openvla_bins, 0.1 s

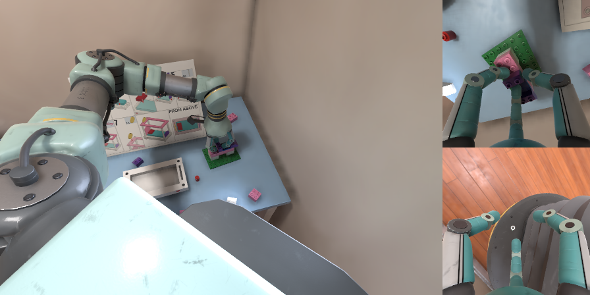R 133 853 658, -40 80 45, -68 -59 44, 60, tips 0 -38 147, 33 19 147, -33 19 147. L -10 -11 769, 2 60 80, -37 -74 57, 24, tips 0 20 146, 19 -10 146, -16 -9 145. Base. Head 34 54. Camera 1460, 0 -59 -81

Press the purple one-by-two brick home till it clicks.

128 128 128 128 128 128 108 128 128 128 128 128 128 128 128 128 128 125 124 128 128 128 49 128 128 128 128 128 128 128 128 128 128 128 128 128 128
